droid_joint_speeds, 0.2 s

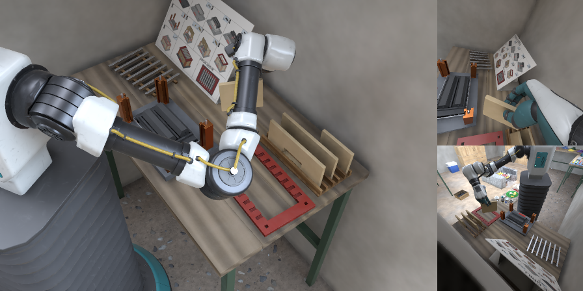R joints 18 61 107 86 -79 -5, 457 -373 268, -10 23 -97, 88 47 2, 8, tips 15 36 124, 23 59 126, 6 59 125, -10 43 56, -22 42 50. Torso joints 405. Base. Camera -413 -680 1071, 60 26 -76, 40 -92 0

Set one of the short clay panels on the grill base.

[-0.42, 0.42, 0.56, 0.51, 0.28, -0.26, 1.00, 0.000, 0.000, 0.000, 0.000, 0.000, 0.000, 0.000, 0.000, 0.000, 0.000, 0.000, 0.000, 0.000, 0.000, 0.000, 0.000, 0.000, 0.000, 0.00]
